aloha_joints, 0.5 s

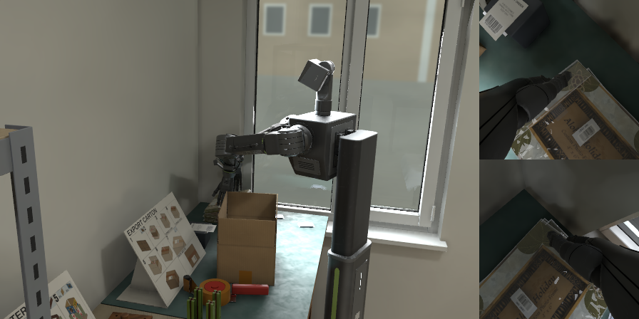R joints 82 20 -117 55 -78 54 -82, 617 -124 941, -18 62 -77, 39 -67 -63, 29, tips 57 74 72, 28 109 92, 4 122 90, -19 118 86, -40 96 78. L joints 79 4 -111 64 -98 63 0, 574 -33 939, 35 -54 -77, 25 -74 63, 28, tips 58 -74 73, 26 -106 93, 5 -121 93, -19 -115 88, -39 -96 78. Torso joints 866. Base. Camera -781 1659 1714, 58 -77 -26, -80 -60 2
[1.383, 0.077, -1.944, 1.121, -1.713, 1.094, -0.006, 0.34, 0.058, -0.074, 0.073, 0.026, -0.106, 0.093, 0.005, -0.121, 0.093, -0.019, -0.115, 0.088, -0.039, -0.096, 0.078, 1.431, 0.352, -2.038, 0.961, -1.354, 0.944, -1.424, 0.36, 0.057, 0.074, 0.072, 0.028, 0.109, 0.092, 0.004, 0.122, 0.090, -0.019, 0.118, 0.086, -0.040, 0.096, 0.078, 0.866, 0.000, 0.000, 0.000]

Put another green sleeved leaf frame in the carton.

[1.706, 0.379, -1.928, 1.668, -1.605, 1.216, 0.149, 0.35, 0.058, -0.074, 0.073, 0.027, -0.112, 0.089, 0.005, -0.118, 0.096, -0.018, -0.105, 0.096, -0.039, -0.096, 0.078, 1.751, 0.422, -2.042, 1.411, -1.345, 1.079, -1.091, 0.36, 0.057, 0.074, 0.072, 0.028, 0.112, 0.089, 0.005, 0.117, 0.097, -0.018, 0.104, 0.096, -0.040, 0.096, 0.078, 0.866, 0.000, 0.000, 0.000]
